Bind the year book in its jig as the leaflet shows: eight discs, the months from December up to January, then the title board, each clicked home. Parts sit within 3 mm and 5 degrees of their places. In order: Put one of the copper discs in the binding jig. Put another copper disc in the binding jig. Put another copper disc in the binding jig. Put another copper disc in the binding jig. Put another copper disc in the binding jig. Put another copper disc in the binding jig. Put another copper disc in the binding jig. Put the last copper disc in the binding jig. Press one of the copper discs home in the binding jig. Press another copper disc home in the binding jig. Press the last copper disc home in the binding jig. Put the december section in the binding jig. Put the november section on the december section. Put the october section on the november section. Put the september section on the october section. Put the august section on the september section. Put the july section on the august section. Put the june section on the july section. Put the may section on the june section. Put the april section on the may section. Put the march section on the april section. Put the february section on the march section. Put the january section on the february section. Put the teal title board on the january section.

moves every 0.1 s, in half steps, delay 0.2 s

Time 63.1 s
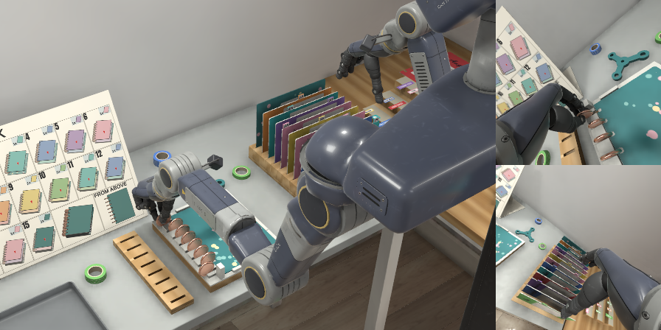C538 R567728613500600500441500581096t515488623i521606624m504606625r487607622l472604602e609744569 L461795582500600500558500419000t515461624i524446625m506446626r490458556l478458551e519749495

hold
hold
Lt501491497i499504499m500505498
L500496500t499500500i500501500m500501500
L500492500t500502500i500499500m500498500
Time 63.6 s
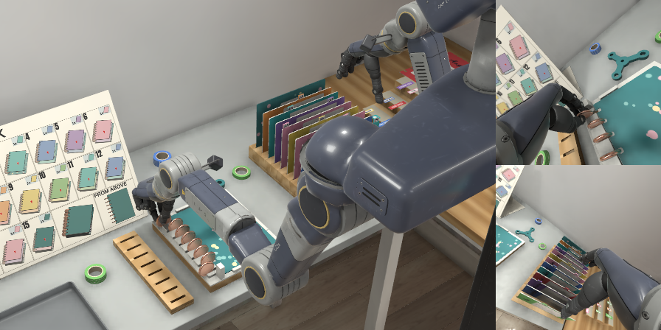C538 R567728613500600500441500581096t515488623i521606624m504606625r487607622l472604602e609744569 L461796582500600500558500419000t515461624i524446625m507446626r490458556l478458551e519749495

L500488500t500502500i500497500m500497500
L500478500t500503500i500496500m500496500
L498470496t500504500i500495500m500496500r500501502l500501501
L490470490t500503500r500501506l501503503
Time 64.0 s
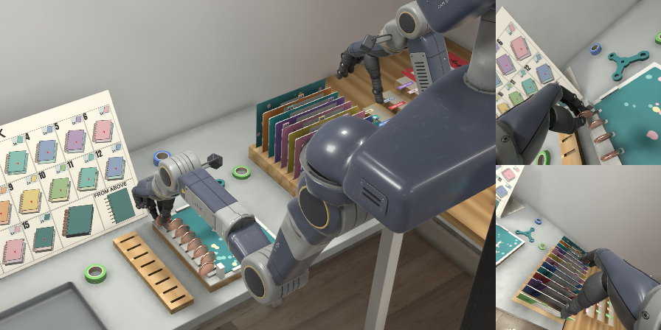C538 R567728613500600500441500581096t515488623i521606624m504606625r487607622l472604602e609744569 L461794582500600500558500419005t514464625i525444626m507443626r490458556l478458551e519749496

L480474484t501501500i499498500r500501505l500501504
L478484482l500501503
L483494486r500500502l501501505
L494498492r500500502
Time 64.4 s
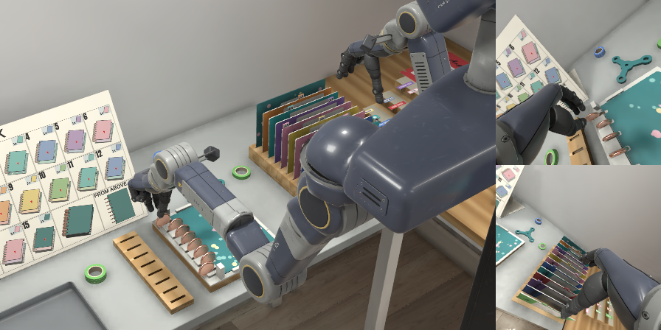C538 R567728613500600500441500581096t515488623i521606624m504606625r487607622l472604602e609744569 L458788580500600500558500419012t515467625i524440626m507440626r490459561l478460554e518748496

Lr500500502l501500504
Lr500500502l500500502
Lr500500502
Li500499500
